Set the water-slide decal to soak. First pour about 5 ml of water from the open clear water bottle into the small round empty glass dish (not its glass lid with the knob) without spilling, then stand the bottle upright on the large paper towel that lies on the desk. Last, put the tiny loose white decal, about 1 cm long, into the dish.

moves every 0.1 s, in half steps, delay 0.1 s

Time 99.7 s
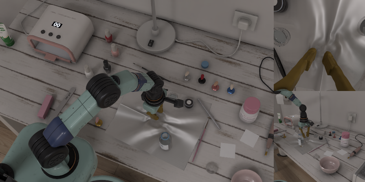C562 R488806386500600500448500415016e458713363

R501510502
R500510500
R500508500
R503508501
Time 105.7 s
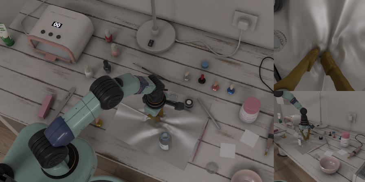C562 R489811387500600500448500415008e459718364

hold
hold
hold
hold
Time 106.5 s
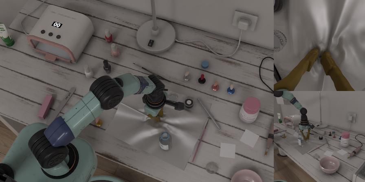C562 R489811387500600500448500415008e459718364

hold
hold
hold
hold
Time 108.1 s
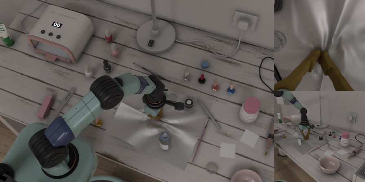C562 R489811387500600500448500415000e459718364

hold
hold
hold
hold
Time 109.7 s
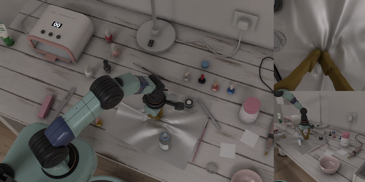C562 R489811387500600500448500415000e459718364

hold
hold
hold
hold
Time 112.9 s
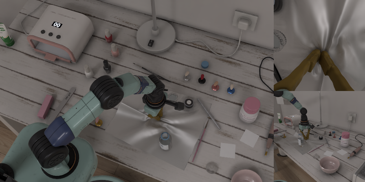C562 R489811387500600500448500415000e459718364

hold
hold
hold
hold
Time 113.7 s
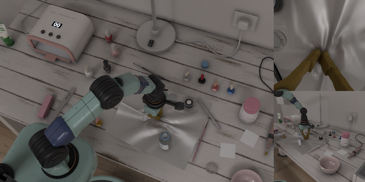C562 R489811387500600500448500415000e459717364

R500490500
R500492500
R500494500
hold
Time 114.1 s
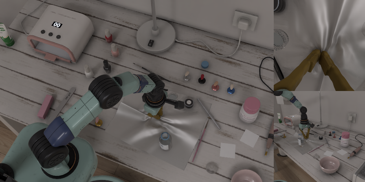C562 R489809387500600500448500415000e458716364

hold
hold
hold
hold
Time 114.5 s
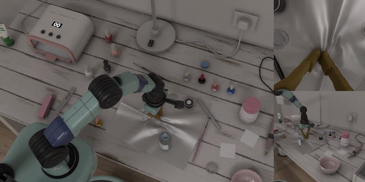C562 R489808387500600500448500415000e458716364

hold
hold
hold
hold
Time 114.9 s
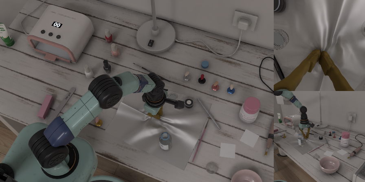C562 R489809387500600500448500415000e458716364

hold
hold
hold
hold
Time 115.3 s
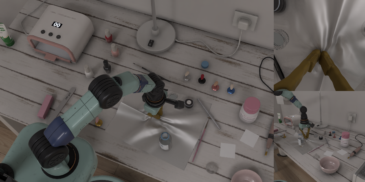C562 R489809387500600500448500415000e458716364

hold
R500496500
R500494500
R500492500
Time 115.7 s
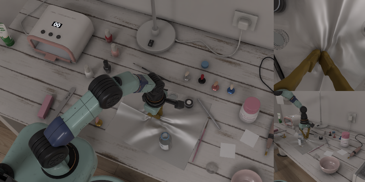C562 R489808387500600500448500415000e458716364

R500492500
R500492500
R500492500
hold
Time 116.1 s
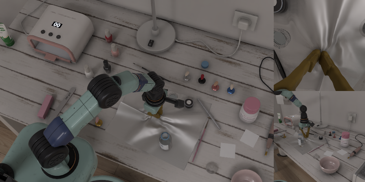C562 R489807387500600500448500415000e458715363

hold
hold
hold
hold
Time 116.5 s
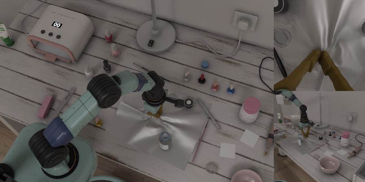C562 R489806387500600500448500415000e458714363

hold
hold
R499504498
R499508498
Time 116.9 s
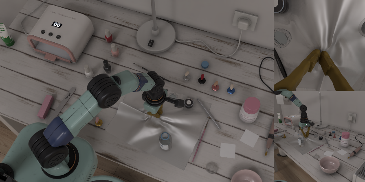C562 R489806387500600500448500415000e458714363

R500512500
R500514500
R500514500
R500514500
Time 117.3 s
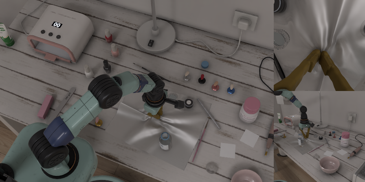C562 R489808387500600500448500415000e458716364

R500510500
R500506500
R500504500
hold
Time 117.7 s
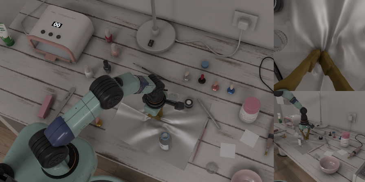C562 R489811387500600500448500415000e459717364

hold
hold
hold
R500500500500500500517
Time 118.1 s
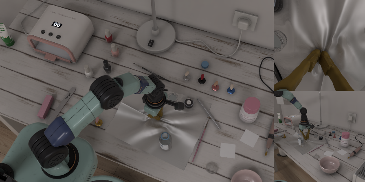C562 R489811387500600500448500415000e459718364

hold
hold
hold
hold
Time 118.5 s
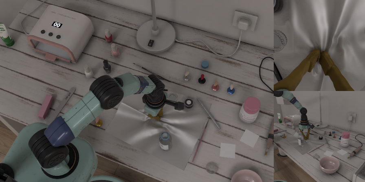C562 R489811387500600500448500415008e459718364

hold
hold
R500498500
hold
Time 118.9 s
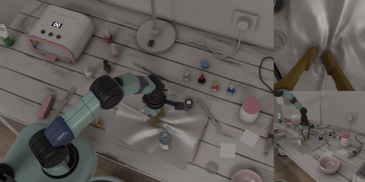C562 R489811387500600500448500415017e459718364

hold
hold
hold
hold
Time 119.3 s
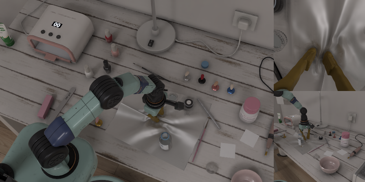C562 R489811387500600500448500415017e459717364

R500496500
R500490500
R499484498
R497482497
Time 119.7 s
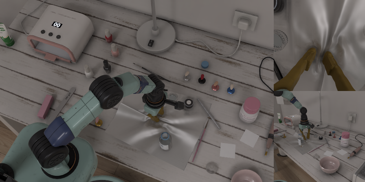C562 R489810387500600500448500415017e459717364

R495484491
R494488487
R494494489
hold
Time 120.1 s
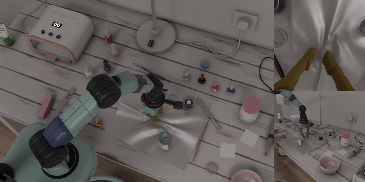C562 R488806385500600500448500415017e458713362

hold
hold
R496500489500500500490
R491500480
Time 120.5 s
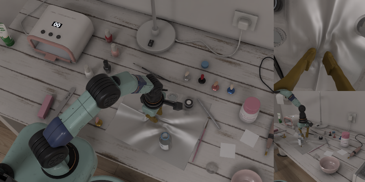C562 R488806384500600500448500415017e458712362

R491504478
R492510482
R496514489
R498516494
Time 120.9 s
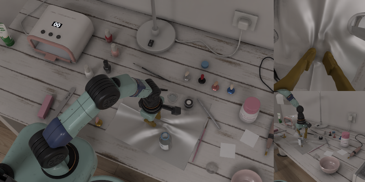C562 R486807380500600500448501415017e458711361

R499516498
R499516498
R500512500
R500508500
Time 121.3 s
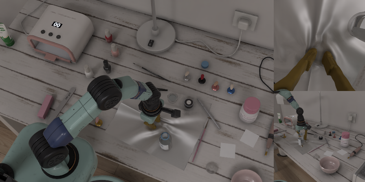C562 R486811380500600500448500415005e459713361

R497504499
R496504495
R495504491
R493504490
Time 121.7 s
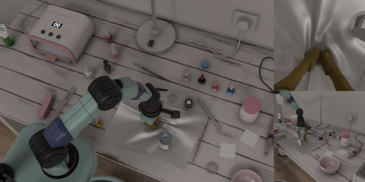C562 R485811379501600500448501415004e459713361

R493504490
R494504489
hold
hold
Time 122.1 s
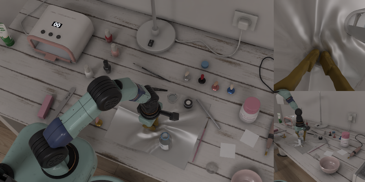C562 R484811377501600500448501415004e459712360

hold
hold
hold
hold
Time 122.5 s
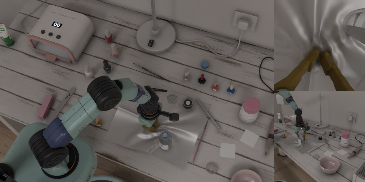C562 R484811377501600500448501415004e459712360

R497498499
R497492499
R500486500
R501484502
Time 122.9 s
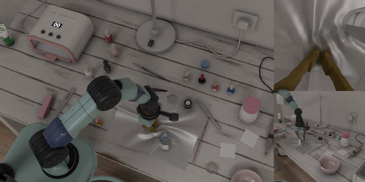C562 R484811377500600500448500415004e458711360

R501488502
hold
hold
hold
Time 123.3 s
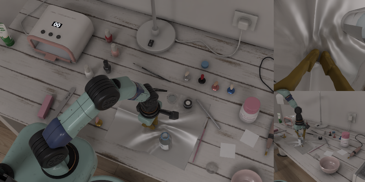C562 R484808377500600500448500415004e458709360

R502494508500500500507
R505490515
R509488520
R509492522
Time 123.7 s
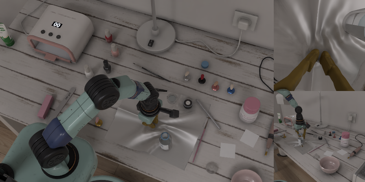C562 R485807379500600500448500415004e457709360

R507498523
R507504521
hold
hold
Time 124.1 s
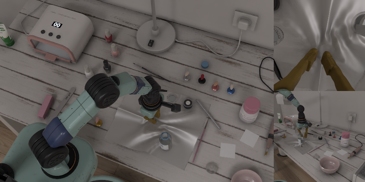C562 R486807383500600500448500415011e457712362

hold
R501504502
R501510504
R501512504
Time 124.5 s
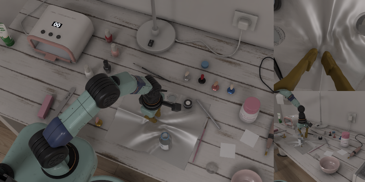C562 R486807384500600500448500415011e457712362

R500514500
R500514500
R502512499
R500510500
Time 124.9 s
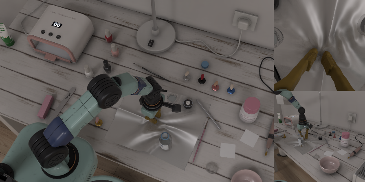C562 R487810384500600500448500415011e458714363

R500508500
R500506500
R500506500
hold
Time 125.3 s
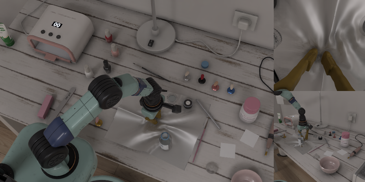C562 R487811384501600500448501415011e458715363

hold
R500506500499500503497
hold
R500506500500500500500
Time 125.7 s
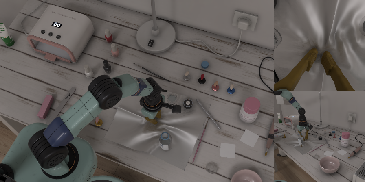C562 R487811384500600500448500415011e459716363

hold
hold
hold
hold
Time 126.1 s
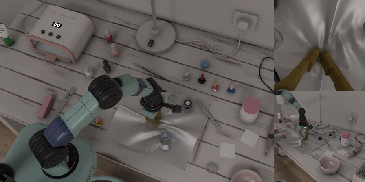C562 R487811384500600500448501415006e459716363

hold
hold
hold
hold
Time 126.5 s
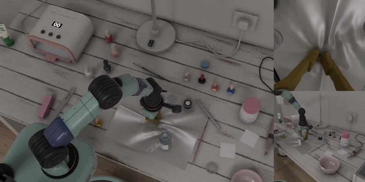C562 R487811384500600500448501415006e459716363

hold
hold
hold
hold
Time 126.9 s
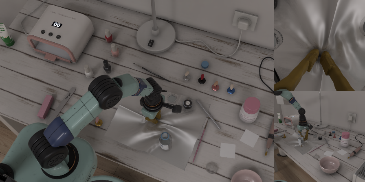C562 R487811384500600500448501415006e459716363

hold
hold
hold
hold
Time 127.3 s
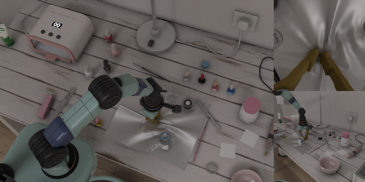C562 R487811384500600500448501415006e459716363

hold
hold
hold
hold
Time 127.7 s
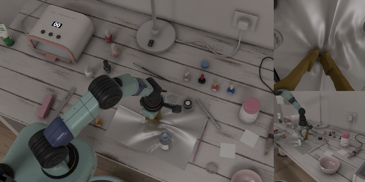C562 R487811384500600500448501415006e459716363

hold
hold
hold
hold
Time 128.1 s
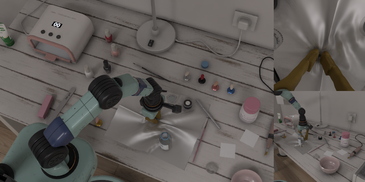C562 R487811384500600500448501415006e459716363

hold
hold
hold
hold
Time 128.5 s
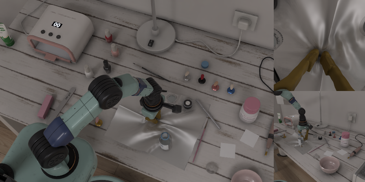C562 R487811384500600500448501415006e459716363

hold
hold
hold
hold
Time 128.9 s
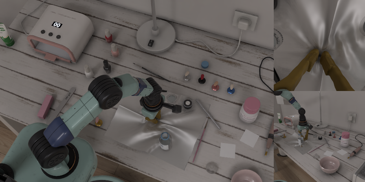C562 R487811384500600500448501415006e459716363

hold
hold
hold
hold
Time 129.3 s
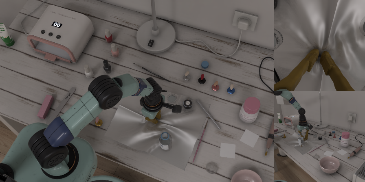C562 R487811384500600500448501415006e459716363

hold
hold
hold
hold
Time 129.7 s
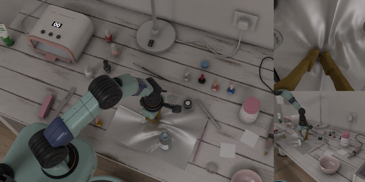C562 R487811384500600500448501415006e459716363

hold
hold
hold
hold
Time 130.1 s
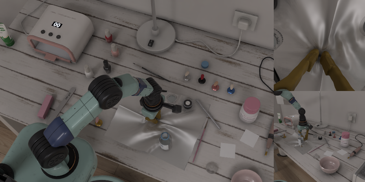C562 R487811384500600500448501415006e459716363

hold
hold
hold
hold
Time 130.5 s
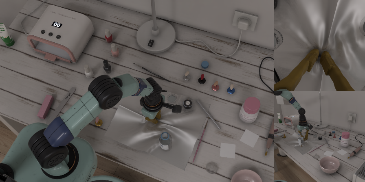C562 R487811384500600500448501415006e459716363

hold
hold
hold
hold
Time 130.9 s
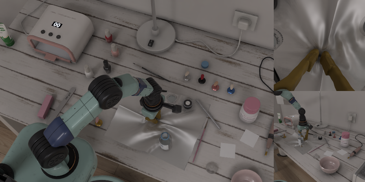C562 R487811384500600500448501415006e459716363

hold
hold
hold
R499504498500500500495
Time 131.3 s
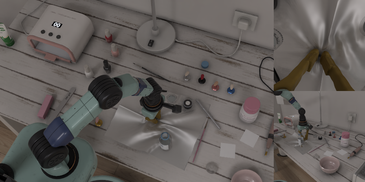C562 R487811384500600500448501415006e459716363

hold
hold
hold
R500504500
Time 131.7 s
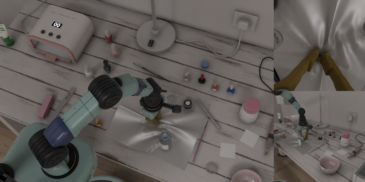C562 R487811384501600500448501415004e458715363

hold
hold
hold
hold
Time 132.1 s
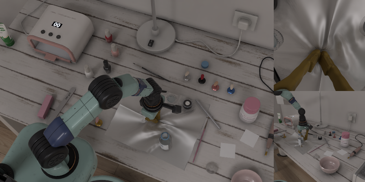C562 R487812384500600500448501415000e459716363

hold
hold
hold
hold
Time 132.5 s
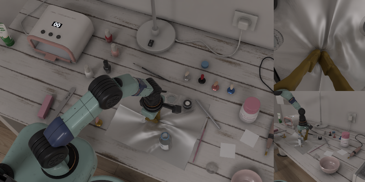C562 R487812384500600500448501415000e459716363

hold
R500500500
R500498500
R500494500
